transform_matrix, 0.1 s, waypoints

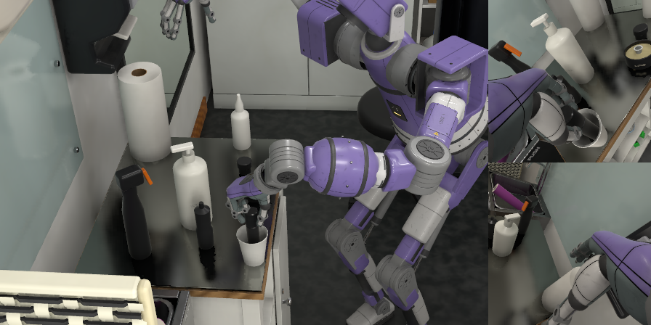R 461 -282 1205, 0 0 -100, 100 0 0, 96, tips 15 -12 123, 21 106 124, 4 106 125, -13 107 122. L 624 129 958, 0 0 -100, -34 94 0, 24, tips 15 -25 124, 24 -65 125, 6 -63 126, -10 -43 56. Camera 1399 1217 2092, -46 -66 -59, -79 61 -6
right matrix: 0.000 1.000 0.001 0.461 1.000 0.000 0.000 -0.282 0.000 0.001 -1.000 1.205; gripper: 0.096; thumb: 0.015 -0.012 0.123; index: 0.021 0.106 0.124; middle: 0.004 0.106 0.125; ring: -0.013 0.107 0.122
left matrix: -0.939 -0.345 -0.001 0.624 -0.345 0.939 0.000 0.129 0.001 0.001 -1.000 0.958; gripper: 0.024; thumb: 0.015 -0.025 0.124; index: 0.024 -0.065 0.125; middle: 0.006 -0.063 0.126; ring: -0.010 -0.043 0.056

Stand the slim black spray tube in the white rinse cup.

right matrix: 0.001 1.000 0.001 0.462 1.000 -0.001 0.000 -0.282 0.000 0.001 -1.000 1.205
left matrix: -0.939 -0.343 0.000 0.624 -0.343 0.939 0.007 0.129 -0.003 0.007 -1.000 0.957; gripper: 0.031; thumb: 0.015 -0.021 0.124; index: 0.024 -0.070 0.125; middle: 0.006 -0.068 0.125; ring: -0.010 -0.042 0.056
